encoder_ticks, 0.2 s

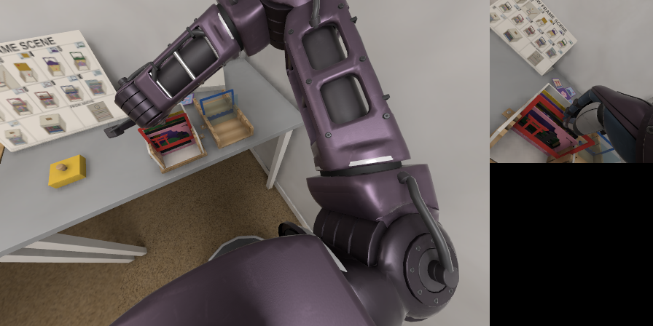R joints 118 13 -118 112 55 -70 108, 522 40 171, 23 -2 -97, 97 5 23, 0, tips 13 36 104, 20 44 106, 5 44 105, -9 35 47, -18 35 43. Torso joints 594. Base. Camera 113 -29 500, 48 -22 -85, -42 -91 0
3387,2195,707,3318,2674,1250,3273,0,13,36,104,20,44,106,5,44,105,-9,35,47,-18,35,43,594,0,0,2048

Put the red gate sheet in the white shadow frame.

3340,2179,677,3321,2611,1243,3320,0,19,74,77,13,21,93,3,22,90,-9,35,48,-18,35,42,594,0,0,2048
